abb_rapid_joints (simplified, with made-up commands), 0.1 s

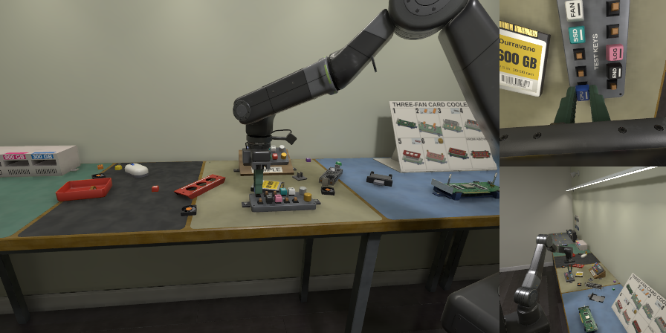R joints -41 49 63 0 67 147, 562 351 44, 0 1 -100, -96 28 0, 18. Torso joints 355. Base. Camera -33 616 323, 88 -35 -31, -37 -93 1
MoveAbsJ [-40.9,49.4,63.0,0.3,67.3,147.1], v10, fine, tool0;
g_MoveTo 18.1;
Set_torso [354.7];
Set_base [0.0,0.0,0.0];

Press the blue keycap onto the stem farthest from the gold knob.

MoveAbsJ [-40.9,50.1,63.3,0.3,66.5,147.1], v40, fine, tool0;
g_MoveTo 12.8;
